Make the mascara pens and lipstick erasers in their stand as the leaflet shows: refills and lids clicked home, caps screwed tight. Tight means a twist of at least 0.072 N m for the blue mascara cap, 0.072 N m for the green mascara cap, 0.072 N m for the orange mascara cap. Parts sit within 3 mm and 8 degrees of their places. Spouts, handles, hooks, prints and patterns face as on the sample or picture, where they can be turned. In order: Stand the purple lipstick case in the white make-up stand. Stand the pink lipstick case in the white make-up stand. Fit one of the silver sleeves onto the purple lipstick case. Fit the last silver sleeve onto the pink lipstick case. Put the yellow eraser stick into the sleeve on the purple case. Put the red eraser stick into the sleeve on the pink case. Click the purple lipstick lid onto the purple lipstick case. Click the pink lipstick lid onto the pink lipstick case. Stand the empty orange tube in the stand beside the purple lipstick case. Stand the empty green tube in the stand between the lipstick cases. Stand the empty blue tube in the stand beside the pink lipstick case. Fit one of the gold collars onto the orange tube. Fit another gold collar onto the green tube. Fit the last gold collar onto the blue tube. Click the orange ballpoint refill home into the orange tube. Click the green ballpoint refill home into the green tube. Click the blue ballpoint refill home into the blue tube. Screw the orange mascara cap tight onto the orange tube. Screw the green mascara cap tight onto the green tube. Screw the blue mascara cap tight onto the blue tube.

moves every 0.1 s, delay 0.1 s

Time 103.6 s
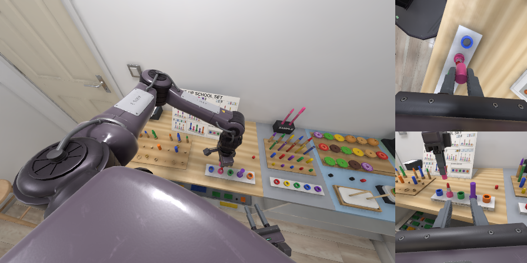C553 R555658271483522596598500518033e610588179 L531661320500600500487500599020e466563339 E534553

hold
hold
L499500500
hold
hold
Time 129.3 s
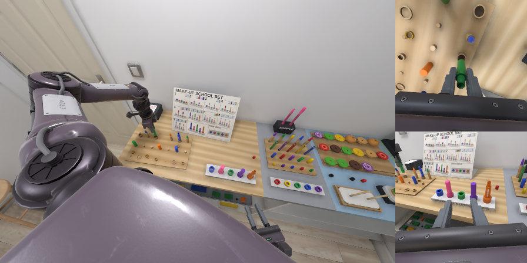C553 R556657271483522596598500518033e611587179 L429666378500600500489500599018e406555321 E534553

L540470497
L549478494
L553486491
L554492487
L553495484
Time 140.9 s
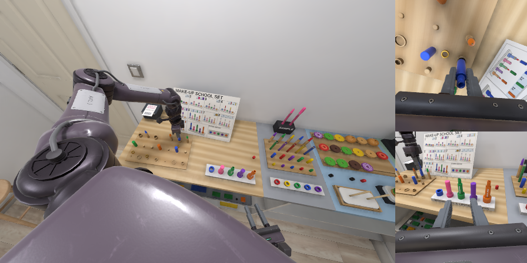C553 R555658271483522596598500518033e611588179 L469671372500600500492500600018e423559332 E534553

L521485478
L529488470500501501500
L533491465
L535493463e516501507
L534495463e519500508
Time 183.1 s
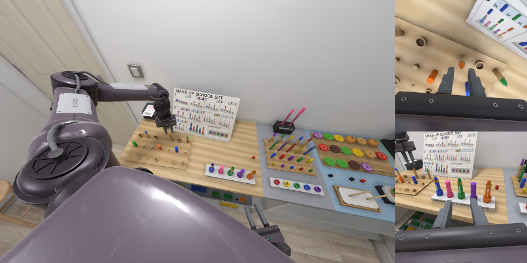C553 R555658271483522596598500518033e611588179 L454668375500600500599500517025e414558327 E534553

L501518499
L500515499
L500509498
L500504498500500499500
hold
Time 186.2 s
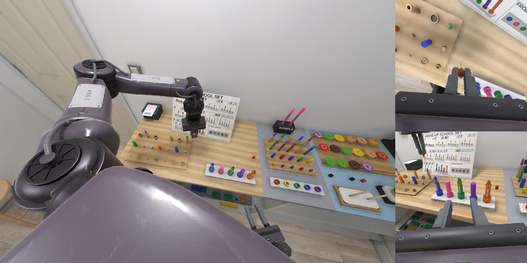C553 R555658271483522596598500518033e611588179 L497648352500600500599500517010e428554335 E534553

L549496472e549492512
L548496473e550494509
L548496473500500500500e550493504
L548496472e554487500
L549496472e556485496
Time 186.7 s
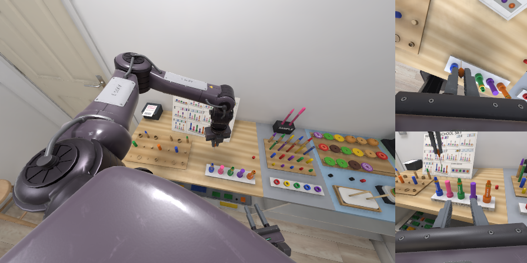C553 R555658271483522596598500518033e610588179 L524646337500600500599500517010e453552340 E534553

L548497473e553494492
L548497473
L547499473
L547499474e551496479
L545500475e548495476
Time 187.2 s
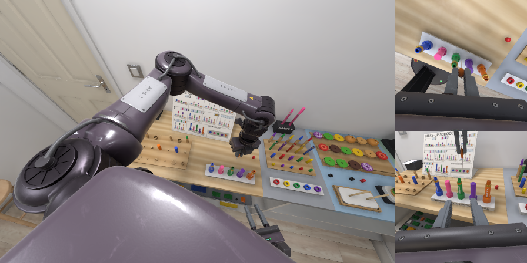C553 R555658271483522596598500518033e610588179 L552645323500600500599500517010e481549335 E534553

L541501477e543503474
L533503480e534507477
L525504485
L514507491
L506507496
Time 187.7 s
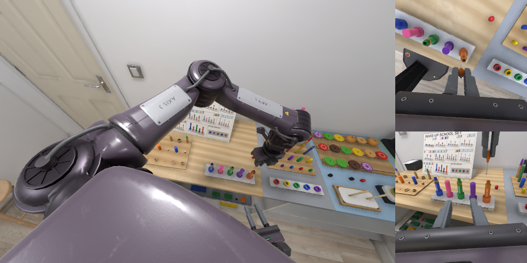C553 R555658272483522596598500518033e610588180 L570647313500600500599500517010e502549324 E534553

L501504499
hold
hold
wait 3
L497499500
hold
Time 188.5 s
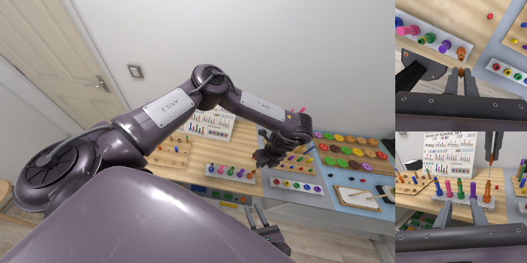C553 R555658271483522596598500518033e610588180 L572649312500600500599500517010e504551322 E534553

L497499500
hold
hold
L500503500
L501508500
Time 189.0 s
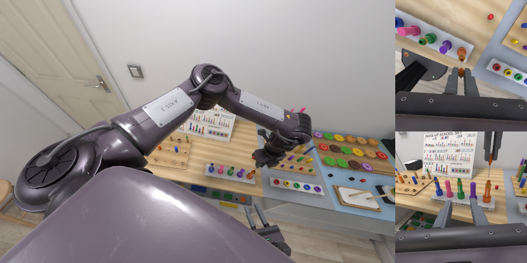C553 R555658271483522596598500518033e610588180 L572649312500600500599500517010e504551322 E534553

L500509500
L499509500500500500500
L498512499
L498516499
L498520500
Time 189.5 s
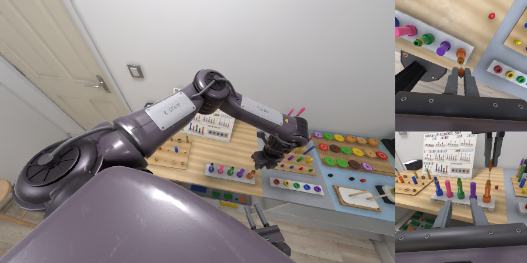C553 R555658271483522596598500518033e610588180 L572654312500600500599500517010e505554321 E534553

L498521499
L499517500
L499512500
L499509499
L498508499
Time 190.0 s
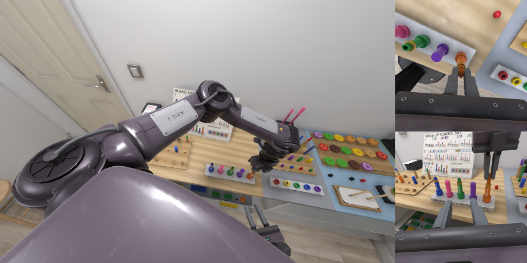C553 R555658271483522596598500518033e610588180 L572664312500600500599500517010e506560319 E534553

L497511500
L497513500
L498514500
L498512500
L497507500
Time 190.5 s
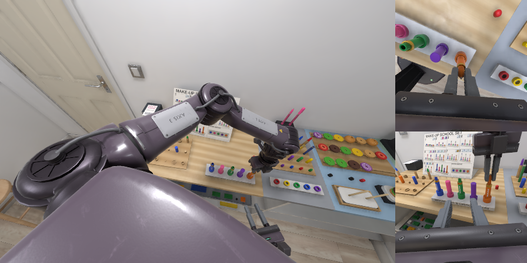C553 R555658272483522596598500518033e611588181 L574665313500600500599500516011e508562319 E534553

L497502500
L497496500
L497491500
L498489499
L498491499
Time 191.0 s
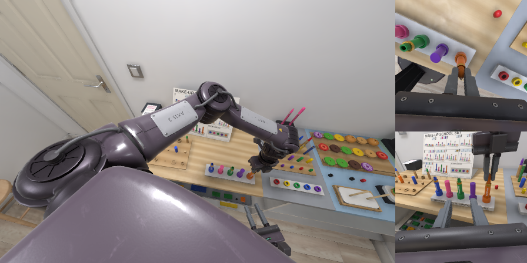C553 R555658272483522596598500518033e610588180 L572664312500600500599500516011e506561319 E534553

L498495499
hold
hold
L498503500
L498507500
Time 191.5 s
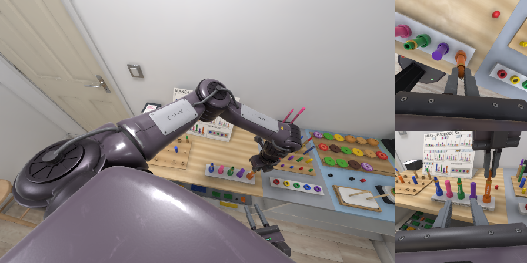C553 R555658271483522596598500518033e610588180 L572662312500600500599500516011e506559319 E534553

L498508499
L498507499500500500515
hold
hold
L498500500
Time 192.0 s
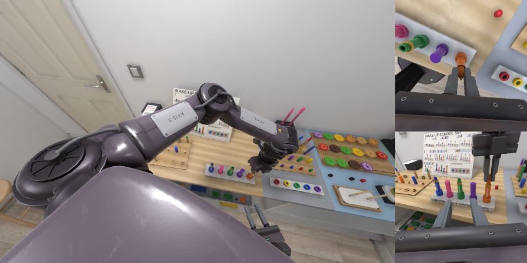C553 R555658271483522596598500518033e610588180 L572665312500600500599500516012e506562319 E534553

hold
hold
hold
L499495499
L499490500
L499482500
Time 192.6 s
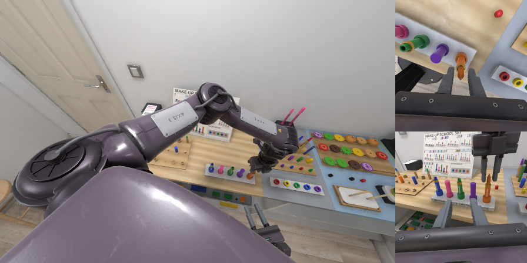C553 R555658271483522596598500518033e610588180 L572665312500600500599500516026e506561319 E534553

L497476501e499483504
L491479504
L483485509
L472491516
L464495524
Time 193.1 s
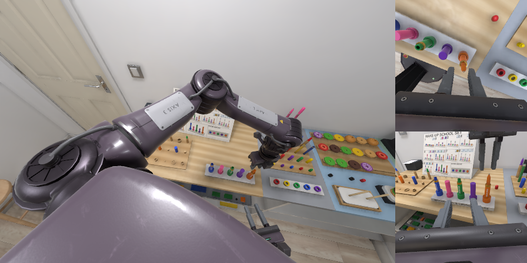C553 R555658272483522596598500518033e610588180 L569655314500600500599500517026e502554323 E534553

L458498527
L456500527
L455501527
L456502527e462494516
L456503528e463493512
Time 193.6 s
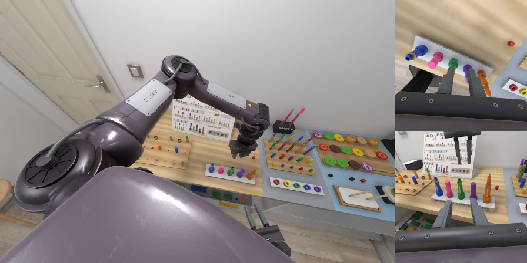C553 R555658271483522596598500518033e610588179 L547655328500600500599500517026e482551335 E534553

L456503528
L456504528
L456504528
L456504527
L456504527e465496501
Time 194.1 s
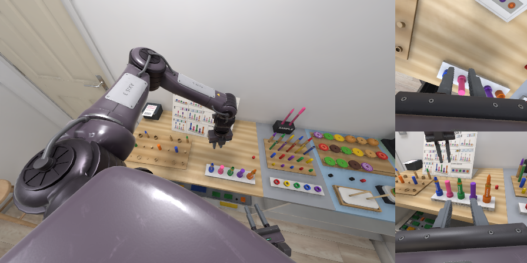C553 R555658271483522596598500518033e610588179 L524657344500600500599500516026e460549340 E534553

L457505527e470497499
L457505528
L457506528e466508497
L458507527
L460508525500500500500
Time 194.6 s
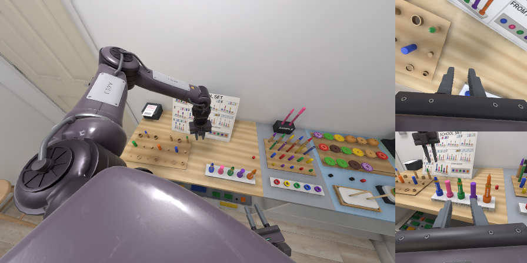C553 R555658271483522596598500518033e610588179 L500660359500600500599500516026e441549339 E534553

Re500500500 L465508522e480509495
L472509517
L479509512
L489508506
L495507502
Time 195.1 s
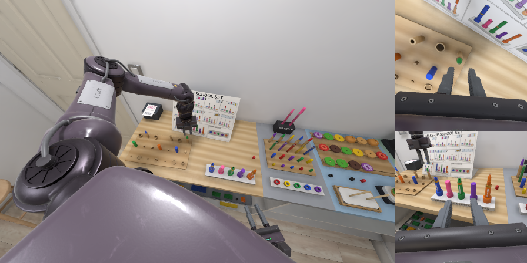C553 R555658271483522596598500518033e611588179 L483665370500600499599500516026e432553336 E534553

hold
L499500499
hold
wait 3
L501499498
hold
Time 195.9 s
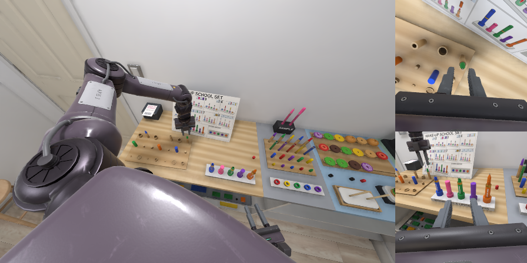C553 R555658271483522596598500518033e611588179 L481667371500600500599500516026e432554336 E534553

hold
L500500499
hold
L500500499
L500504499
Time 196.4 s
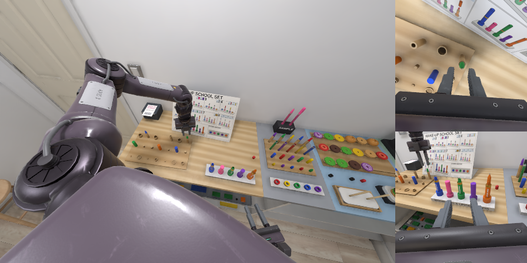C553 R555658271483522596598500518033e611588179 L482667371500600500599500516026e432554336 E534553

L500509499
L500515498
L501518498
L500515499
L501509499
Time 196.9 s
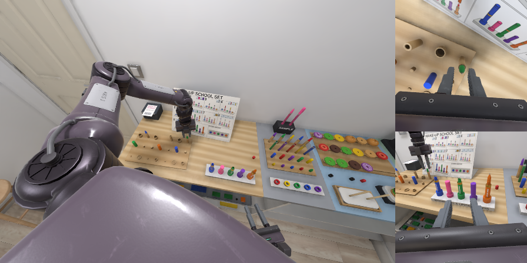C553 R555658271483522596598500518033e611588179 L482672371500600499599501516026e435557337 E534553

L500503499
hold
L499499499501500500474
hold
hold
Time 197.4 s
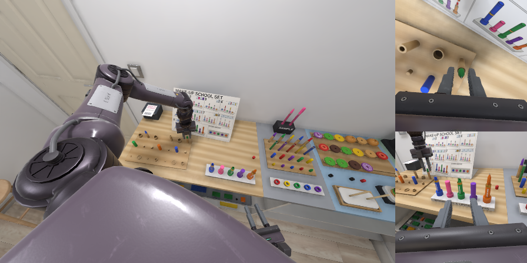C553 R555658271483522596598500518033e611588179 L482676371500600500599500516026e436559337 E534553

hold
hold
hold
hold
hold
L500495499
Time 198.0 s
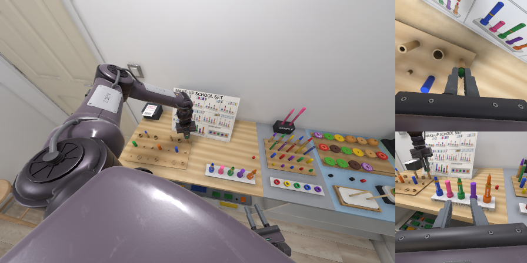C553 R555658271483522596598500518033e611588179 L482676371500600500599500516010e435558337 E534553

L500490499
L500482499
L500474499
L500470499
L501470498
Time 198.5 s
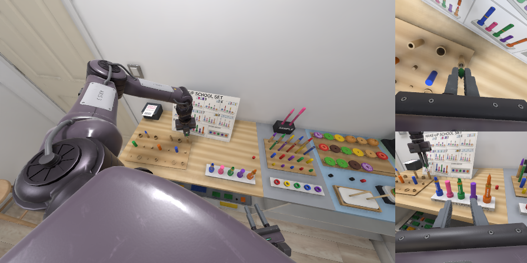C553 R555658271483522596598500518033e611588179 L482667371500600501599500516010e432555336 E534553

L507474493
L516478486e503489502
L527482476e510490504
L535485468
L540487464
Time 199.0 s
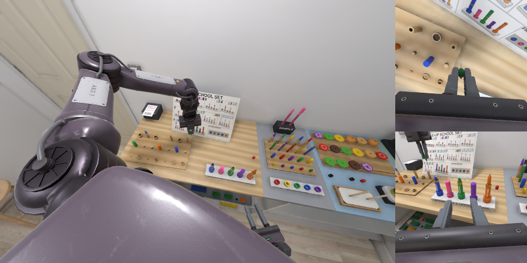C553 R555658271483522596598500518033e611588179 L491655363500600501599500516010e432549336 E534553

L541488463499500500500
L541490463
L541491463e534497506
L541491463
L542491463
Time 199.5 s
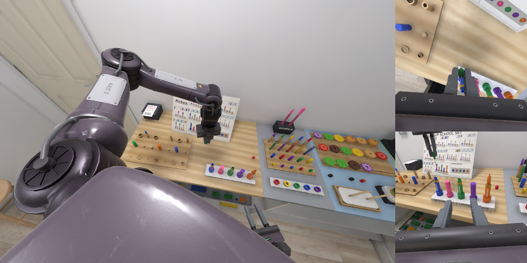C553 R555659271483522596598500518033e610588179 L514650344500600500599500516010e446549339 E534553

L541493463
L541494464
L539495465e544500494
L536497468
L529500474
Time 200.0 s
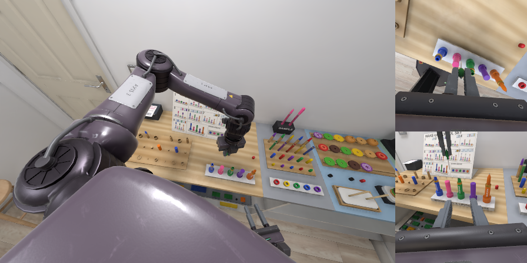C553 R555659271483522596598500518033e610588179 L537647324500600500599500516010e468549339 E534553

L521503480
L512506488
L505507494
L500504498
hold
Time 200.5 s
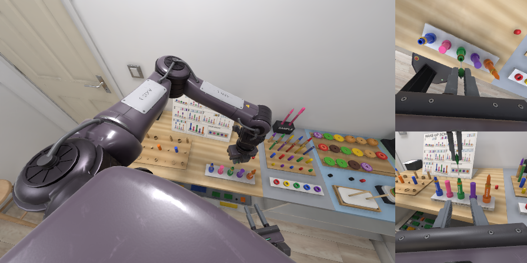C553 R555658271483522596598500518033e610588180 L546649317500600500599500516010e480552336 E534553

hold
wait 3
L498500500
L498500501
hold
hold
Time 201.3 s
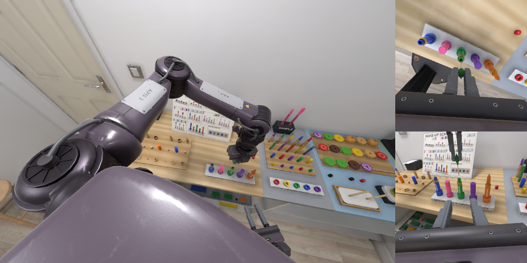C553 R555659271483522596598500518033e610588180 L546650317500600500599500516010e480552336 E534553

hold
L498503498
L499507498
L499509499
L499509499
L498512499
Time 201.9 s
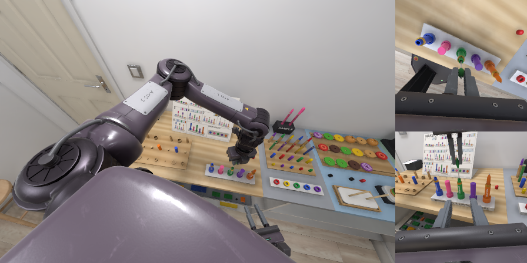C553 R555658271483522596598500518033e610588180 L546653317500600500599500517010e481554336 E534553

L498516500
L499520500
L499521499
L498517499
L499512500
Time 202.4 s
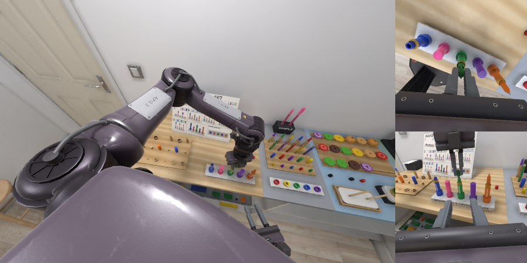C553 R555658271483522596598500518033e610588180 L545663317500600500599500516010e482559335 E534553

L499509500
L498508499
L497511499
L497513500
L497513500
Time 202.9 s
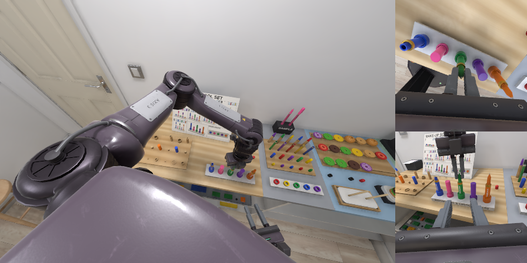C553 R555659272483522596598500518033e611588180 L547666318501600500599499516011e483562335 E534553

L497511500
L497507500
L497502499
L497497499
L497491499
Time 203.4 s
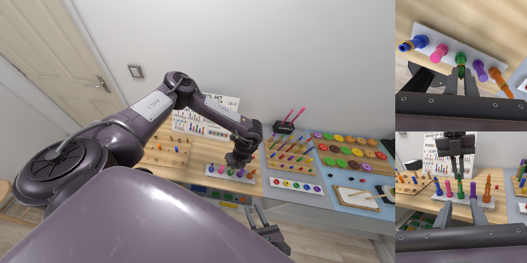C553 R555659272483522596598500518033e610588180 L546666317500600500599500516011e483562334 E534553

L498489499e501491501
L498491499
hold
hold
L498499500
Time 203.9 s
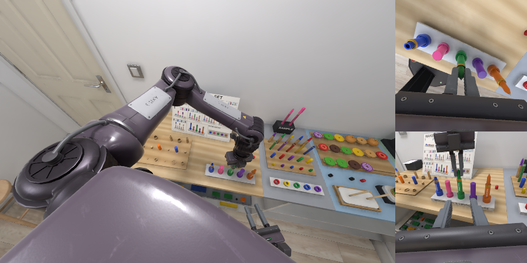C553 R555658271483522596598500518033e610588179 L546662317500600500599500516011e482559335 E534553

hold
hold
L499503499
L499507499
L498509500
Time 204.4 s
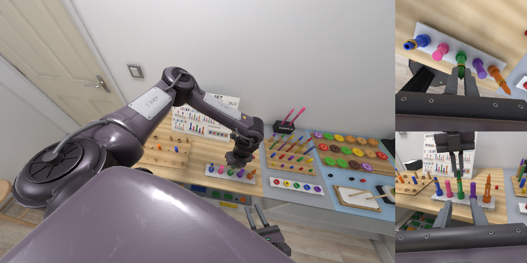C553 R555658271483522596598500518033e610588179 L546663317500600500599500516011e482559335 E534553

L498507500500500500515
L498504499
hold
hold
L500498500
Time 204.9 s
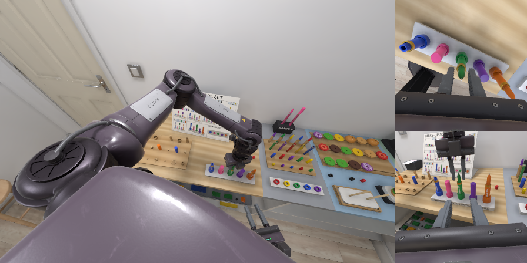C553 R555658271483522596598500518033e610588179 L545666317500600500599500516026e483561334 E534553

L500495500
L499490500
L498482500
L497477500
L490479504
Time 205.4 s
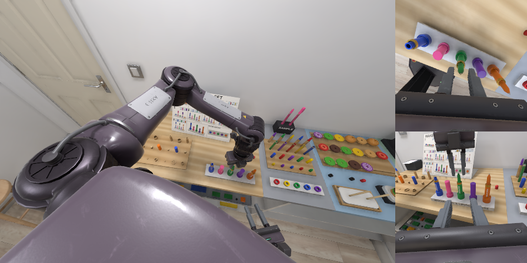C553 R555658271483522596598500518033e610588179 L546660317500600500599500516026e482559335 E534553

L482485508
L470491514
L460495519
L453498522e458492509
L451499523
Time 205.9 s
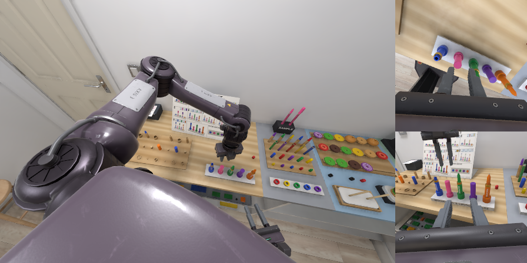C553 R555658271483522596598500518033e610588179 L531654324500600500599500516026e469554339 E534553

L451500523
L452501523
L452502522
L452502522e455496492
L452502523e458495490
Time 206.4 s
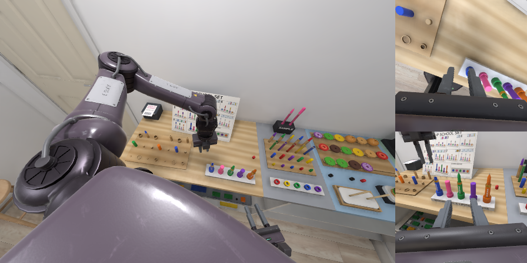C553 R555658271483522596598500518033e611587179 L505655336500600500599500516026e442551339 E534553

L452502523e458496487
L452503523
L452503522
L453502522e464507481
L453503523e468506481
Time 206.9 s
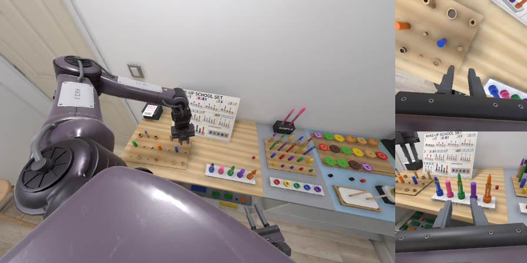C553 R555658271483522596598500518033e611588179 L479656349500600500599500516026e420550331 E534553

L452503523
L453502523501500500500
L452504522
L452504523
L453504523
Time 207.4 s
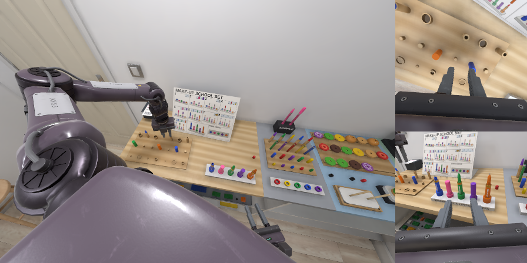C553 R556657271483522596598500518033e611587179 L452658362500600500599500516026e405552320 E534553

L454504522
L453504522
L454505522
L457506521
L461507518
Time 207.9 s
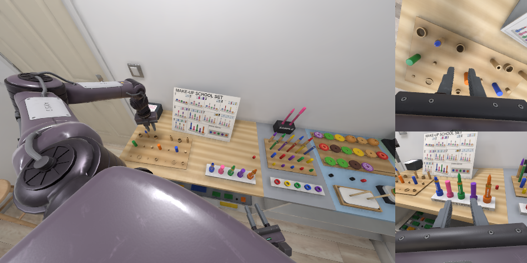C553 R556657271483522596598500518033e611587179 L427661375500600500599500516026e401553316 E534553

L469507514
L477508510
L486507506
L493506502
hold
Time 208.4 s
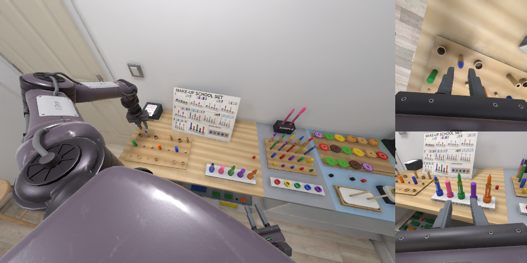C553 R556657271483522596598500518033e611587179 L413666381500600500599500516026e404555319 E534553

hold
hold
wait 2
L502499498
hold
hold
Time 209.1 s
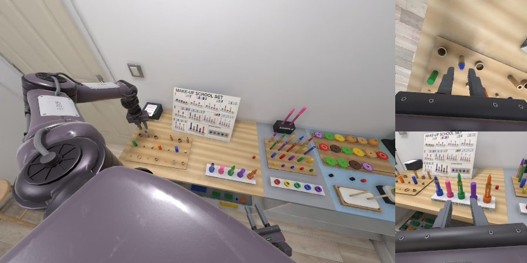C553 R556657271483522596598500518033e611587179 L413666381500600500599500516026e404555319 E534553

hold
L500503498
L500508498
L500515498
L501518497
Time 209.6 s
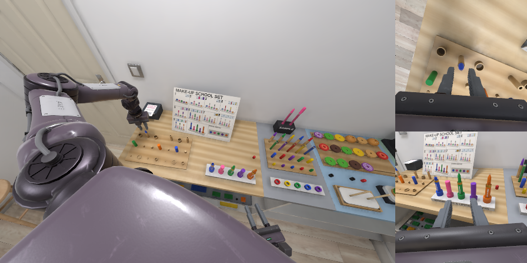C553 R556657271483522596598500518033e611587179 L413668381500600500599500516026e405555320 E534553

L500514497
L500508498
L500503498
hold
hold
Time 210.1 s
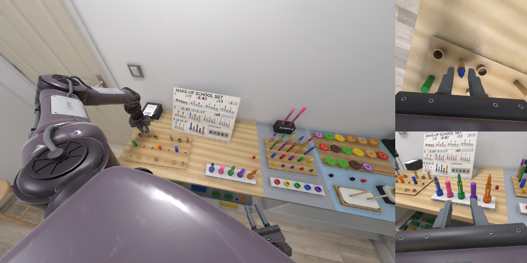C553 R556657271483522596598500518033e611587179 L413675380500600500599500516026e407558322 E534553

L501499499500500500474
hold
L500499499
hold
hold
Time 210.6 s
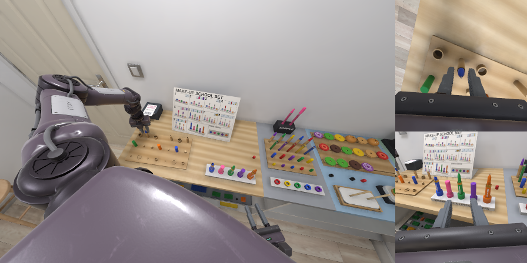C553 R556657271483522596598500518033e611587179 L413675380500600500599500516026e407558322 E534553

hold
hold
hold
L501495499
L501489499
L500481498
